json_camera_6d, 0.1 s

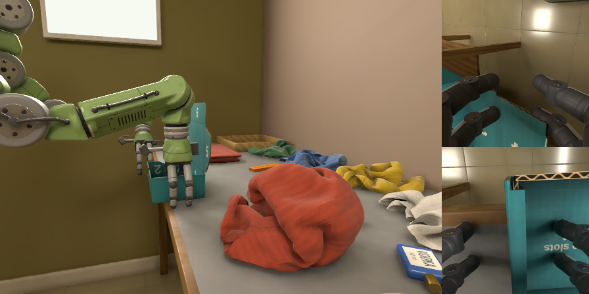R -109 123 664, 0 98 19, -29 -18 94, 75, tips 19 -46 147, 18 45 146, -18 47 146, -18 -45 146. L -275 81 938, 19 87 -46, -25 49 84, 31, tips 18 23 147, 18 -23 147, -18 -23 147, -18 23 147. Base. Camera 241, 0 -99 -16
{"right": {"position": [-0.109, 0.123, 0.664], "rotation": [-0.957, 0.054, -0.285, -0.290, -0.182, 0.940], "gripper": 0.075, "thumb": [0.019, -0.046, 0.147], "index": [0.018, 0.045, 0.146], "middle": [-0.018, 0.047, 0.146], "ring": [-0.018, -0.045, 0.146]}, "left": {"position": [-0.275, 0.081, 0.938], "rotation": [-0.951, 0.045, -0.305, -0.245, 0.491, 0.836], "gripper": 0.031, "thumb": [0.018, 0.023, 0.147], "index": [0.018, -0.023, 0.147], "middle": [-0.018, -0.023, 0.147], "ring": [-0.018, 0.023, 0.147]}, "base": [0.000, 0.000, 0.000]}

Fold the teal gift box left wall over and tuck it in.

{"right": {"position": [-0.112, 0.135, 0.664], "rotation": [-0.958, 0.046, -0.285, -0.288, -0.163, 0.944], "gripper": 0.081, "thumb": [0.019, -0.046, 0.147], "index": [0.018, 0.051, 0.148], "middle": [-0.018, 0.044, 0.146], "ring": [-0.018, -0.048, 0.147]}, "left": {"position": [-0.272, 0.050, 0.927], "rotation": [-0.951, 0.044, -0.305, -0.244, 0.494, 0.834], "gripper": 0.031, "thumb": [0.018, 0.024, 0.147], "index": [0.018, -0.024, 0.147], "middle": [-0.018, -0.023, 0.147], "ring": [-0.018, 0.023, 0.146]}, "base": [0.000, 0.000, 0.000]}
